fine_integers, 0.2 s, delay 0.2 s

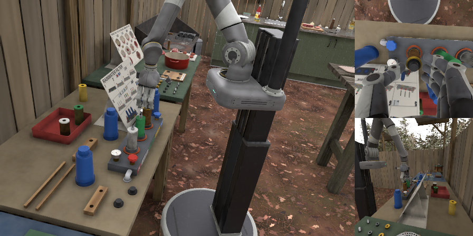R 425 -123 179, 0 0 -100, 33 94 0, 43, tips 0 -34 176, 30 31 178, 0 32 178, -30 32 178. Base. Camera 536 1155 813, -18 -86 -48, -98 14 12
42514,-12297,17920,5223,30967,-56,4261,0,-3427,17566,3034,3094,17835,0,3164,17845,-3034,3209,17797,0,0,0

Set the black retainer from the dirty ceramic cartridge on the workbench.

42514,-12283,17938,5230,30961,-66,1599,0,-2047,17566,3034,1777,17834,0,1732,17848,-3034,1828,17799,-17,0,-4
